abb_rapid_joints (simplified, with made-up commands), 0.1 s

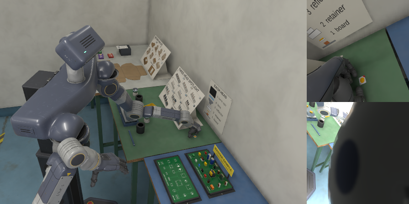R joints 98 64 -31 141 125 -108 0, 211 -231 367, 0 0 -100, 68 73 1, 96, tips 15 -12 123, 21 106 124, 4 106 125, -13 107 122, -28 104 102. L joints 42 41 -45 46 0 -51 49, 593 462 -5, 0 0 -100, -68 -73 0, 14, tips 17 -26 105, 17 -67 106, 6 -44 72, -10 -41 64, -21 -39 58. Torso joints 659. Base. Camera 400 -781 1106, -6 82 -57, 99 12 7
T_ROB_R: MoveAbsJ [98.1,64.1,-30.7,141.3,125.5,-108.2,0.1], v10, fine, tool0;
T_ROB_R: g_MoveTo 96.0;
T_ROB_R: Set_thumb [15.0,-12.1,123.0];
T_ROB_R: Set_index [21.1,105.7,124.2];
T_ROB_R: Set_middle [4.0,106.3,125.3];
T_ROB_R: Set_ring [-12.5,106.7,121.6];
T_ROB_R: Set_little [-28.1,104.4,102.2];
T_ROB_L: MoveAbsJ [41.8,40.7,-45.3,46.1,0.3,-51.0,49.2], v10, fine, tool0;
T_ROB_L: g_MoveTo 14.0;
T_ROB_L: Set_thumb [16.7,-26.3,105.3];
T_ROB_L: Set_index [17.4,-67.0,106.3];
T_ROB_L: Set_middle [6.5,-43.6,71.9];
T_ROB_L: Set_ring [-9.8,-40.6,64.2];
T_ROB_L: Set_little [-21.1,-39.4,57.8];
Set_torso [659.1];
Set_base [0.0,0.0,0.0];

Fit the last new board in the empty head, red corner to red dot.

T_ROB_R: MoveAbsJ [98.1,64.1,-30.6,141.3,125.5,-108.2,0.1], v10, fine, tool0;
T_ROB_R: Set_thumb [14.9,-12.0,123.1];
T_ROB_R: Set_index [21.1,105.6,124.3];
T_ROB_R: Set_ring [-12.6,106.7,121.6];
T_ROB_L: g_MoveTo 9.4;
T_ROB_L: Set_thumb [17.7,-30.3,104.3];
T_ROB_L: Set_index [17.8,-64.0,105.3];
T_ROB_L: Set_middle [6.5,-43.6,68.9];
T_ROB_L: Set_ring [-9.9,-40.5,61.7];
T_ROB_L: Set_little [-20.2,-39.4,54.8];
Set_base [0.0,0.1,0.0];
